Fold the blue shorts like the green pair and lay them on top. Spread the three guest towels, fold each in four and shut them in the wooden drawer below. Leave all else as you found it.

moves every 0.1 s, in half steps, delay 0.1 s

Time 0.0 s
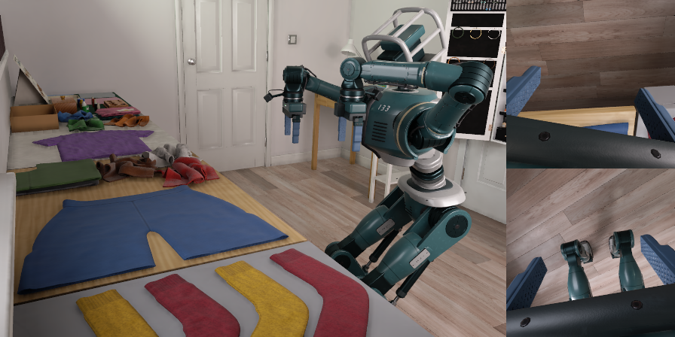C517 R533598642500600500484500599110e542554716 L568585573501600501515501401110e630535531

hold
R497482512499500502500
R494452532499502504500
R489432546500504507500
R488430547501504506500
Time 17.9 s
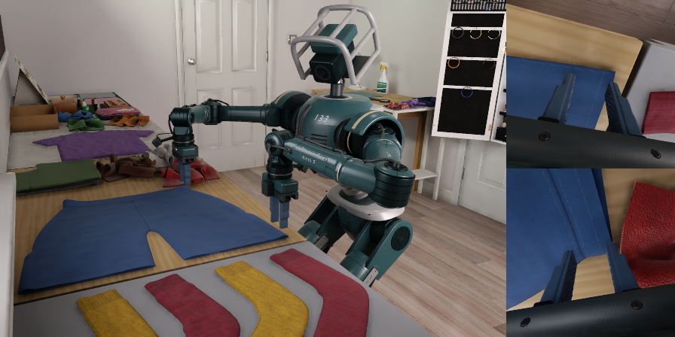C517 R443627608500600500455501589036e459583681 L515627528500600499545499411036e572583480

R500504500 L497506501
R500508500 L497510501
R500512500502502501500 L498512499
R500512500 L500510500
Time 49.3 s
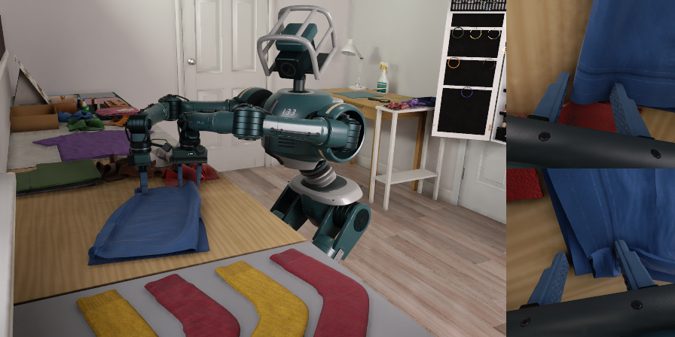C517 R411633601502600495529495404055e421579679 L445632615495600499404495471048e495567558

R499510502 L500510500
R500500500 L500498500
hold
hold
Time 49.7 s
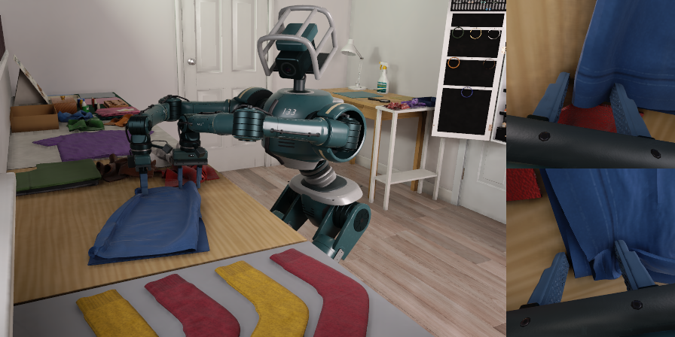C517 R411633601502600495529495404055e421579679 L445633615495600499404495471048e495568558

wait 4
R499502502
R499504502 L500504500
R500506500 L500506500
R500506500 L500508500
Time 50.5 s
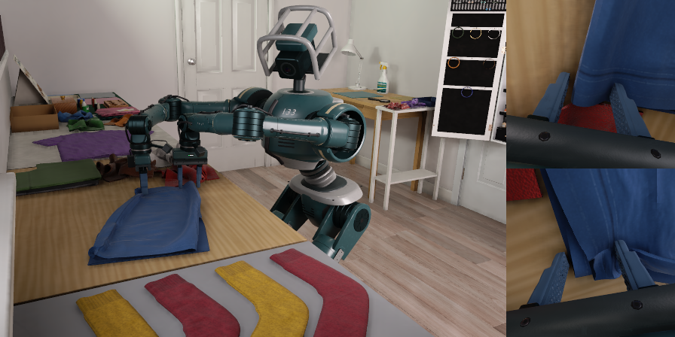C517 R411633601502600495529495404055e421579679 L445633615495600499404495471048e495568558

L500508500
R499508502 L500508500
hold
hold
R500508500
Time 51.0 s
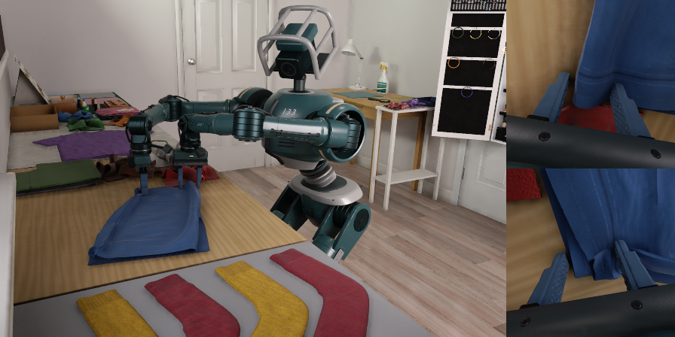C517 R411633601502600495529494404054e421579679 L445634615494600499404494471048e495568558

R500510500
hold
R499508502
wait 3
R500510500498500499500 L500508500499500502500
R500510500497500498500 L498508499498500503500
R499510502495500497500 L498508499499500504500
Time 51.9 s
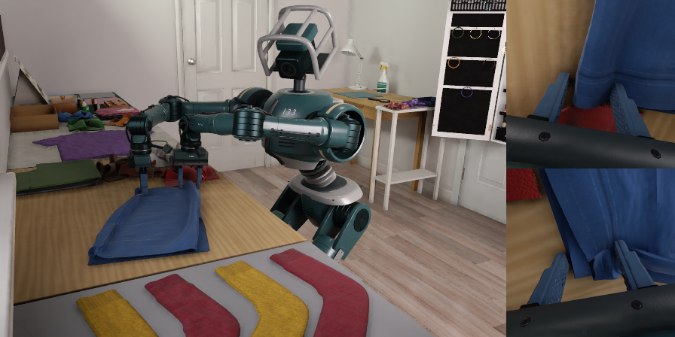C517 R411634601502600493529493404054e421580680 L445634615493600498405492471048e495568558

R499510502495500497500 L500508500501500503500
R500510500
R500510500500500500497 L500508500500500500496
R499510497 L498508499
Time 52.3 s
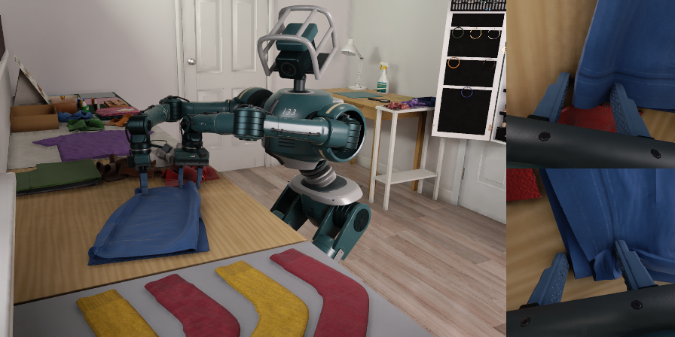C517 R411634601503599490529489405055e421580682 L445634615491600498405490471048e496567557

R501510496498500499492 L496508499499500502492
R502508494 L492508497
R501508496498502499495 L494506498499500502494
R501508496 L492506497
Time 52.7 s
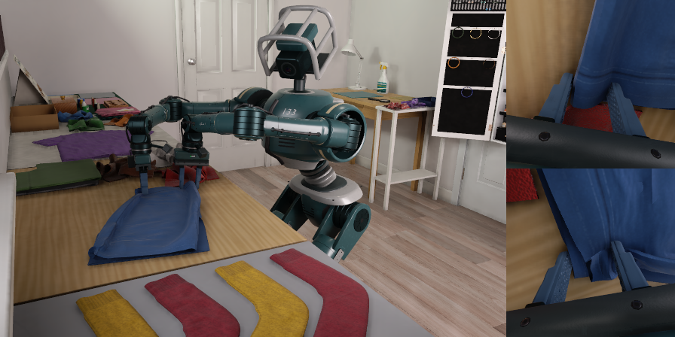C517 R411634600503599489529488405044e421581682 L444634614489599497405489471037e496567557

R501508496498500499495 L494506498501500503495
R502508494497500498500 L494508498
R501508496497500498495 L496508499499500502496
R502510494 L494508498498500503500
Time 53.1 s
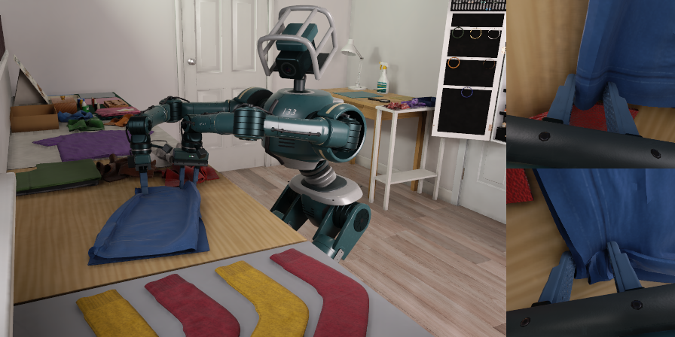C517 R412634600504599486528486405036e421581682 L443634614487599497405487471029e496567557

R499510494498500499494 L494506498499500504495
R500508493497500498500 L492508497499500504500
R501508496496500499496 L492508497499500504494
R501508496494500498500 L492506497
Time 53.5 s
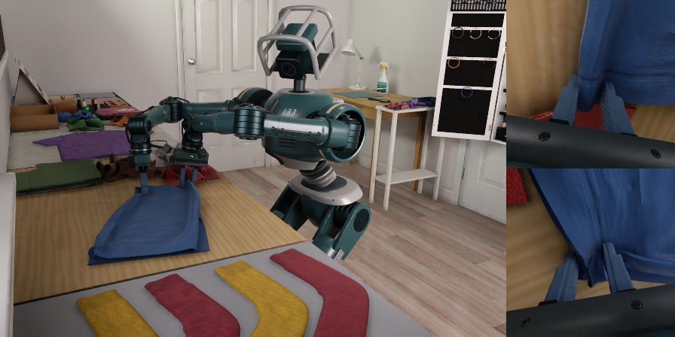C517 R412634598505599484528483406027e421581682 L442634614484599496405484472021e496567557

R501510496497500498494 L492506497499498502495
R500510493497500498500 L492506497
R500508493498500499494 L495506497500500500496
R502508494498500499500 L494508498
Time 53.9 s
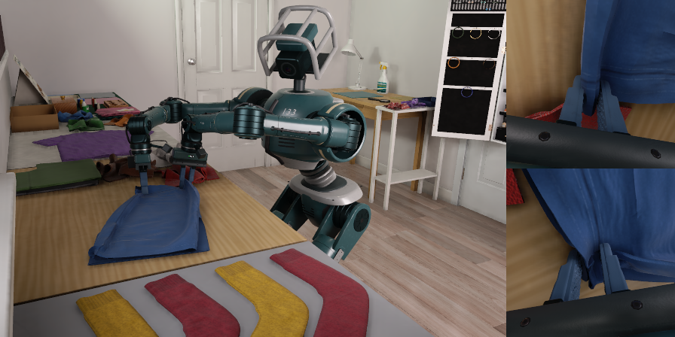C517 R412633598506598481528480406020e421582683 L441634614483598495406482471013e496566558

R502508494500500500492 L494508498501500498496
R502508494
R500510493500500500494 L497508498501500498497
R501510496
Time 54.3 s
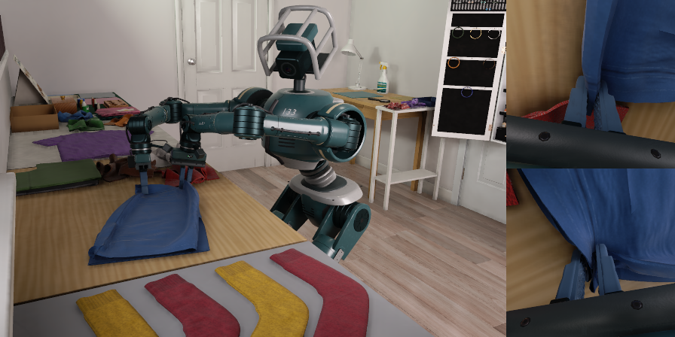C517 R412633596506598480528479406012e421582682 L440634613483598495406482471007e496567558

R501510496501500498494
hold
R499508497
hold
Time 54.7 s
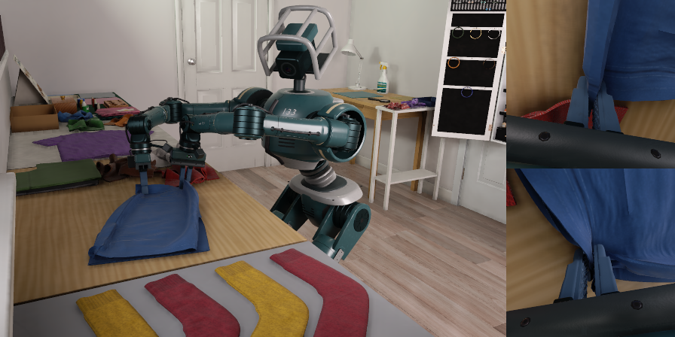C517 R413633596507598480528479406009e421582682 L440634613483598495406482471006e495567558

hold
R499510497502500501504
hold
R498508499
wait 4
R499510497
L500510500
hold
R498508499
L500508500
hold
hold
R499510497
hold
R498508499
L498510499
hold
R499510497 L500508500
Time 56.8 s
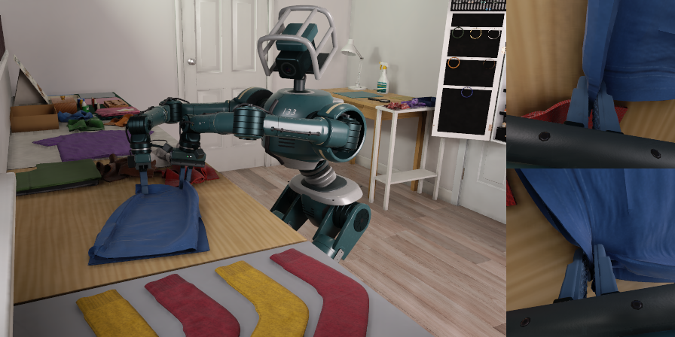C517 R413633596506598481528480406010e421582681 L440634613483598495406482471006e495567558

hold
hold
hold
R498508499
L500510500
hold
L500508500
R498510499
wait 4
L500510500
hold
L500508500
hold
hold
hold
R498508499
L500510500
hold
R499510497 L500508500
hold
hold
R498508499
R498508499500500500490
hold
hold
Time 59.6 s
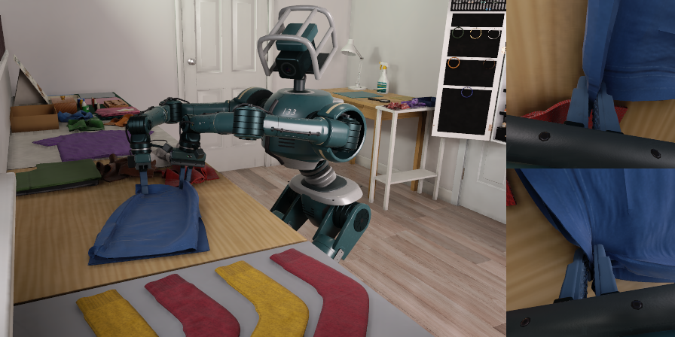C517 R413633596506598480528479406009e421582681 L440634613483598495406482471006e495567558

R498510499 L500510500
hold
L500508500
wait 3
R498508499
hold
hold
R499496497502502501500 L501494496506500499500
R502482494504502501500 L501480491512502500500
R501472491504500501500 L503470488513502502490
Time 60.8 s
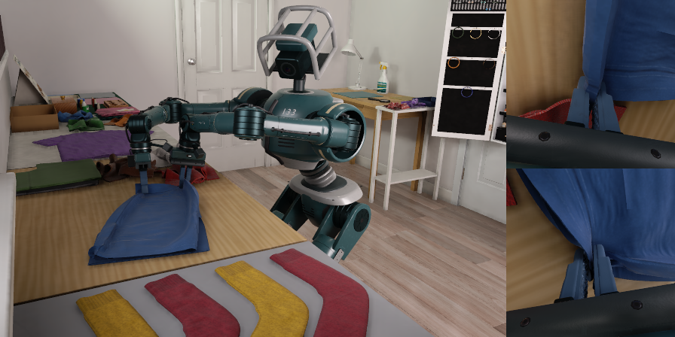C517 R413632596506598481528480406008e421582681 L440632613483599498406483471005e496567557

R501468491503500502500 L506466487513500502500
R501468491503500502500 L503466488513500502500
R501470491503500502500 L504470486513500502500
R501470491506502502500 L505472484513500502500
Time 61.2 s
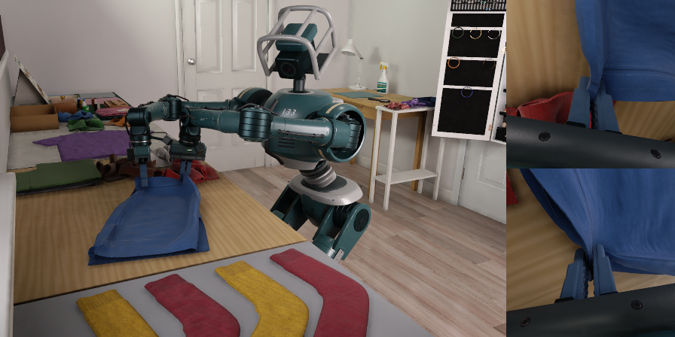C517 R413625594505599484528484406008e421579678 L441625610481598508406484470004e500566549

R502470489506502502500 L505470484515502503500
R503472488 L505472484516502501500
R502472489503500502500 L505472482514500500500
R503474488506500502500 L505472482513500502500
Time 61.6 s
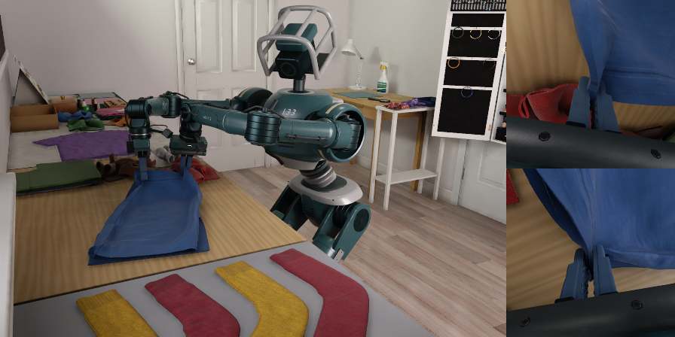C517 R414618592504599488528487405008e421575673 L442618606480596519406487469004e505566542

R503474488506500502500 L505472482515500503500e524498470
R503472485504500501500 L506472480516500501500
R503472485504500501500 L506472480516502501500
R504474486506500502500 L507474478515502503500
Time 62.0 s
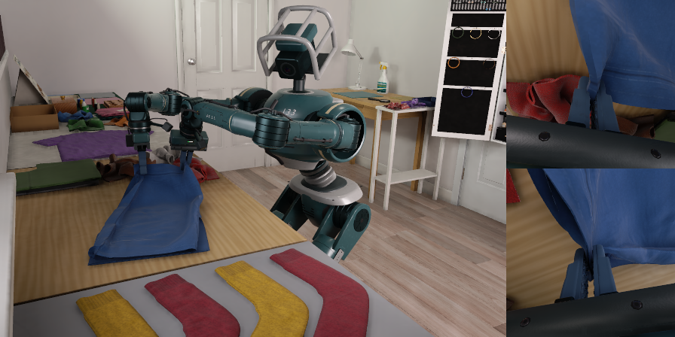C517 R415612589503600492528491404008e422572668 L443612602478593530406488468004e510567535

R503474485505500503500e508476474 L507474478515500503500
R504474483505500503500 L508476477514500500500
R505474482504500501500 L509474475514500500500
R504476483504500501500 L509476475514500500500
